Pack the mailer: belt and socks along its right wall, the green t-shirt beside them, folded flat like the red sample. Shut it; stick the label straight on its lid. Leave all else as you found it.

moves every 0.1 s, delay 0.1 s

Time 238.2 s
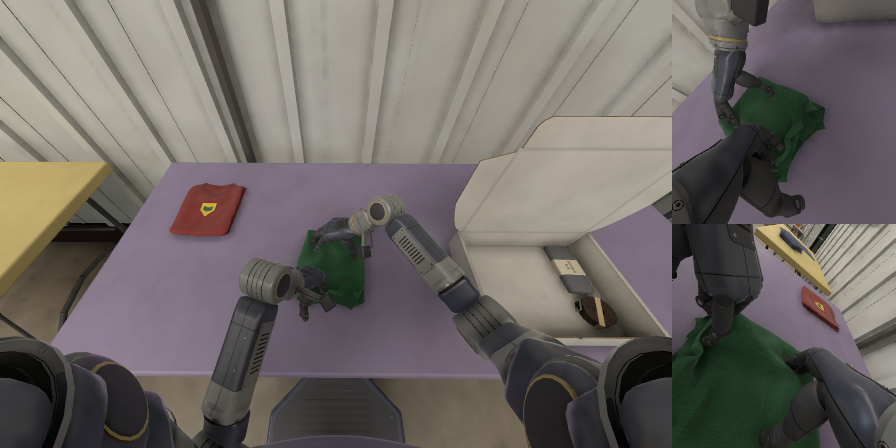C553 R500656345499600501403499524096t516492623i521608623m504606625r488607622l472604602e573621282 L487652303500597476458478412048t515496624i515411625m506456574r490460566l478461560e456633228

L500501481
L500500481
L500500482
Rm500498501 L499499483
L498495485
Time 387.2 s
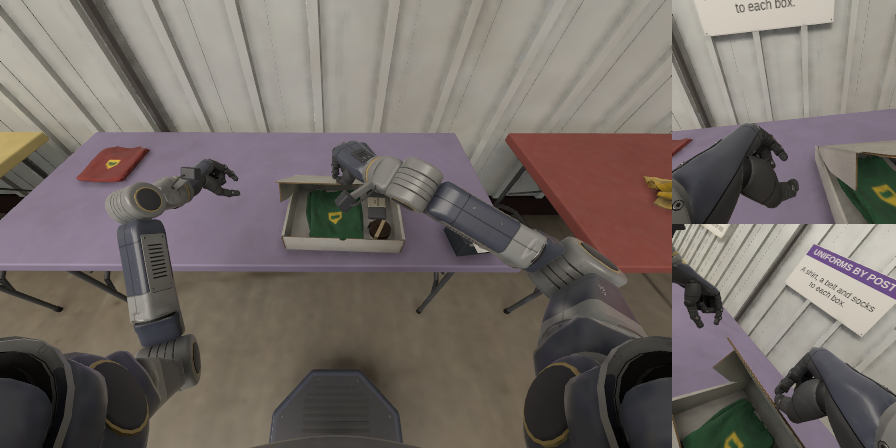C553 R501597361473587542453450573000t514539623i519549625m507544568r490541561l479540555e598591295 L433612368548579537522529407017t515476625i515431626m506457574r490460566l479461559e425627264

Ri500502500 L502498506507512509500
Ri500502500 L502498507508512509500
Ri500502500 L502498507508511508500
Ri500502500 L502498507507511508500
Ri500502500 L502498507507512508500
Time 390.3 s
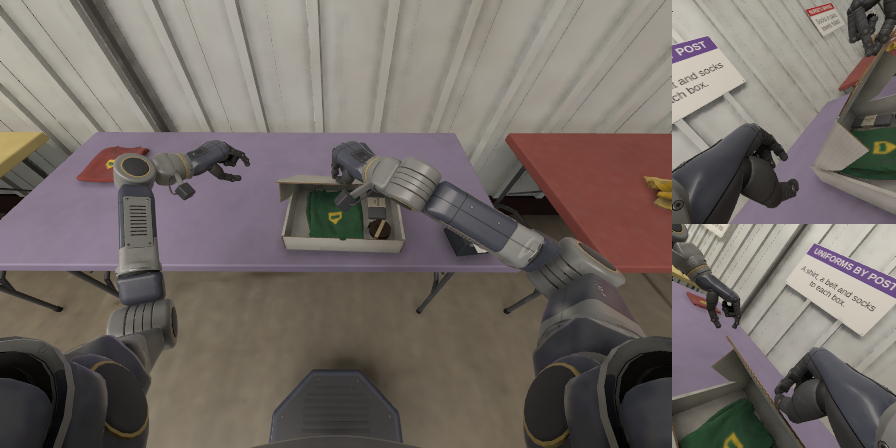C553 R501598362473586542453450573000t514539623i519549625m507544568r490541561l479540555e598592295 L435610381535584542447554435017t515476625i515431626m506457574r490460566l479461559e415616278

R500503503i500502500
R500504503i500502500
R500504501i500502500
R500504497i500502500
R500503495501501501500i500502500
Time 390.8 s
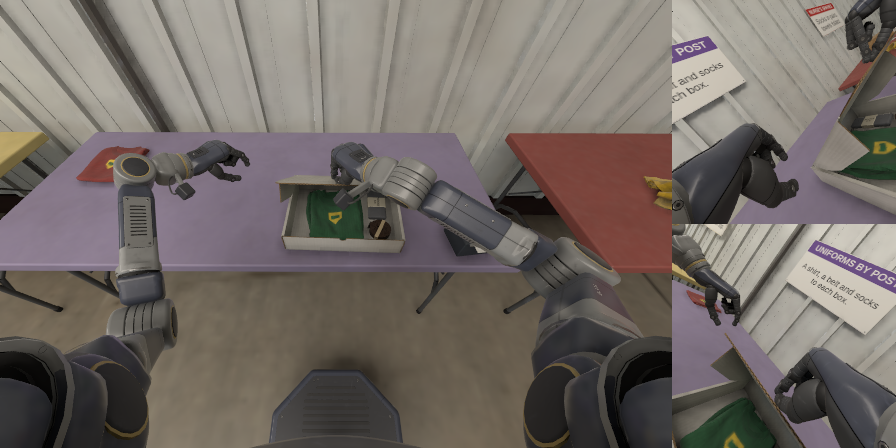C553 R500600364473587542453451573000t514539623i519550625m507544568r490541561l479540555e597592295 L435610381535584542447554435017t515476625i515431626m506457574r490460566l479461559e415616278

R500503495i500502500
R500504495i500502500
R500504495500501500500i500502500
R500504495i500502500
R500505495501501500500i500502500
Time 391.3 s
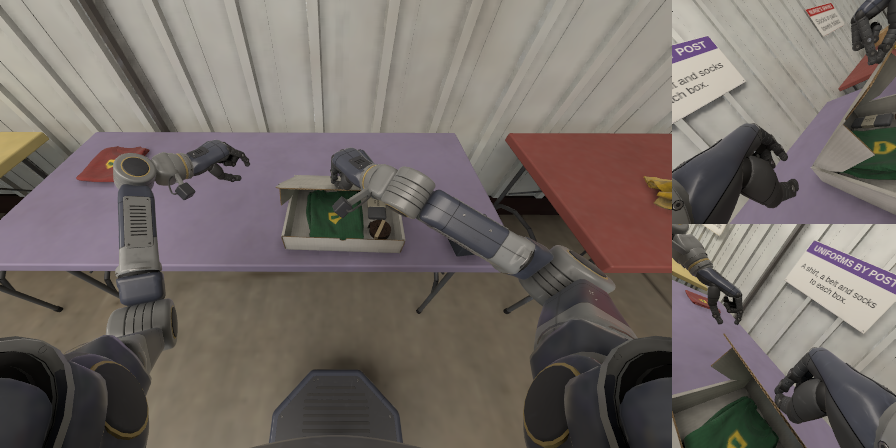C553 R500602362473586543455450574000t514539623i519550625m507544568r490541561l479540555e596596293 L435610381535584542447554435017t515476625i515431626m506457574r490460566l479461559e415616277

R501505495i500502500
R501504495i500502500
R500504496500501501500i500502500
R500504496i500502500
R501504495i500502500
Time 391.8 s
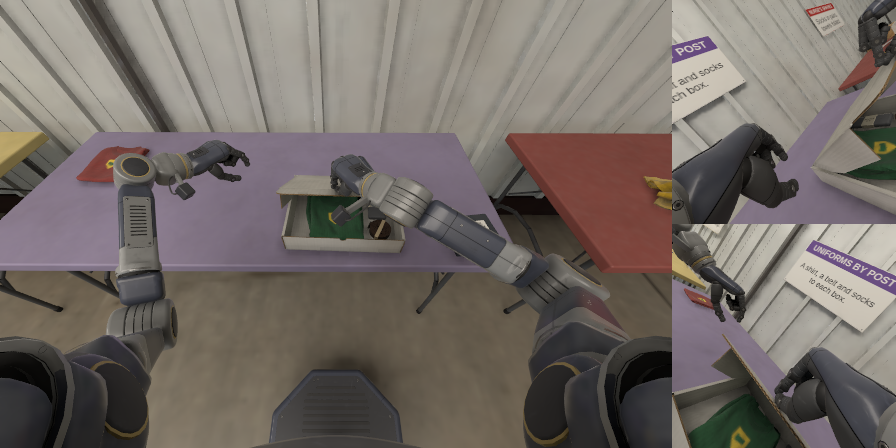C553 R500605360473586544456449574000t514539623i519550625m507544568r490541561l479540555e596599291 L435610381535584542447554435017t515476625i515431626m506457574r490460566l479461559e415616278

R500504495501501500500i500502500
R500504496i500502500
R500505496i500502500e500502498
R501505496500501500500i500502500e501502497
R501504496i500502500
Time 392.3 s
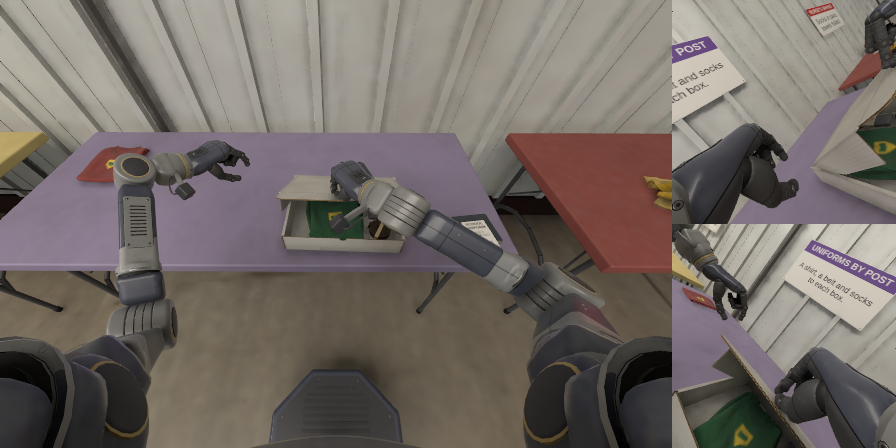C553 R500607359474585545457448574000t514539623i519550625m507544568r490541561l479540555e596602289 L435610381535584542447554435017t515476625i515431626m506457574r490460566l479461559e415616278

R500504496i500502500
R500505496501501500500i500502500
R500505495i500502500
R500505496i500502500
R500504496500501501500i500502500
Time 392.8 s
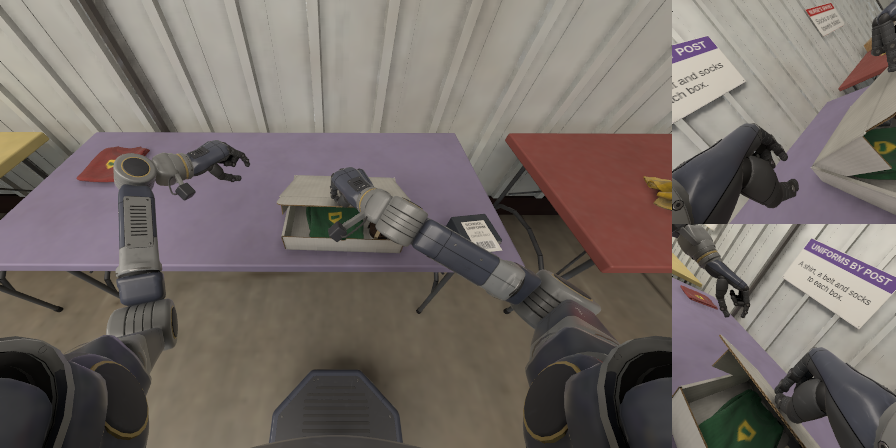C553 R500610357474585546458447574000t514540623i519550625m507544568r490541561l479540555e595605287 L435610381535584542447554435017t515476625i515431626m506457574r490460566l479461559e415616278

R501504496i500502500
R501505496i500502500
R500505496501501500500i500502500
R500504496t500501499i500502500
R500504496i500502500
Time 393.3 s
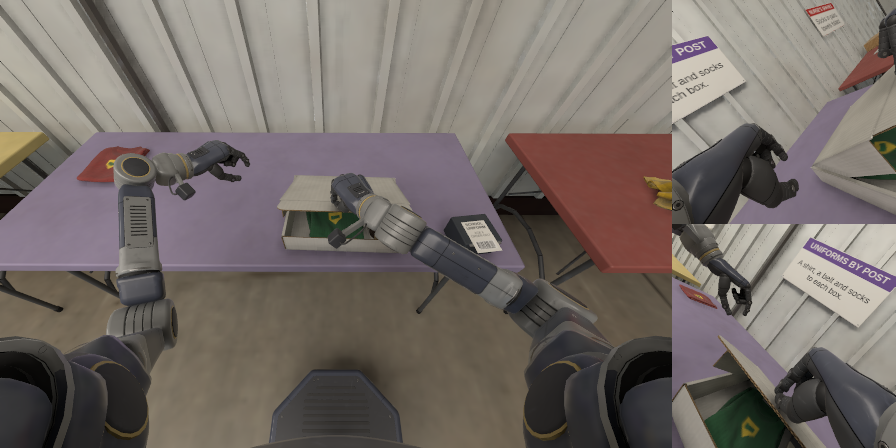C553 R500613355474585547460447574000t514540623i519550625m507544568r490541561l479540555e594608284 L435610381535584542447554435017t515476625i515431626m506457574r490460566l479461559e415616278

R500505496i500502500
R501505496500501500500i500502500
R501505496i500502500
R500505496501501501500i500502500
R500504496i500502500
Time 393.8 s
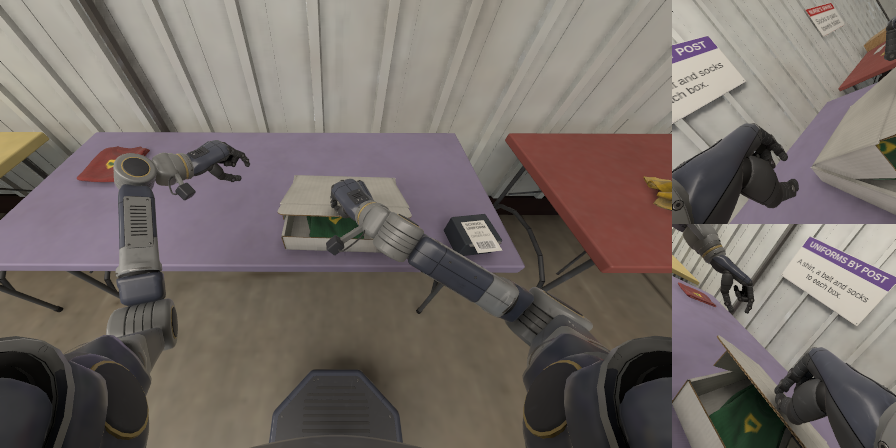C553 R500616354475585547461447575000t513540622i519550625m507544568r490541561l479540555e593611281 L435610381535584542447554435017t515476625i515431626m506457574r490460566l479461559e415616278

R500504497501501500500i500502500
R501505497t502506498i501497498m500500501
R501505497t502514494i502489494m500500499r500501499l500500499
R500505497500501500500t502512495i502492495m500500497r500501497l500500498
R500505497t501502499i498502499
